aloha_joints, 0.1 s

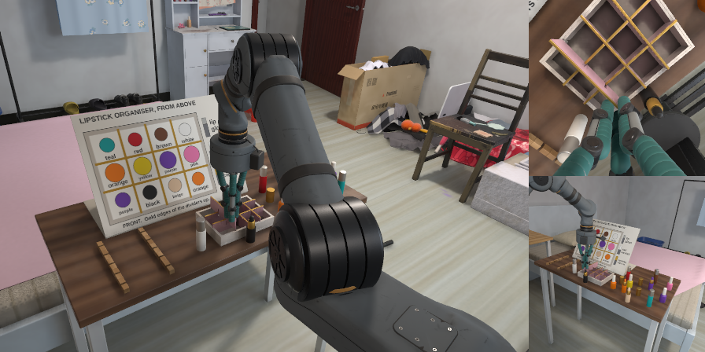R joints -8 28 54 73 -18 64 143, 642 -137 830, -2 0 -100, 0 -100 0, 7. Torso joints 718. Base. Camera -8 297 1375, 68 -55 -48, -60 -80 6
[-0.132, 0.483, 0.937, 1.276, -0.307, 1.110, 2.495, 0.05, 0.718, 0.000, 0.000, 0.000]

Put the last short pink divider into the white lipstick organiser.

[-0.132, 0.484, 0.945, 1.274, -0.303, 1.101, 2.496, 0.00, 0.718, 0.000, 0.000, 0.000]
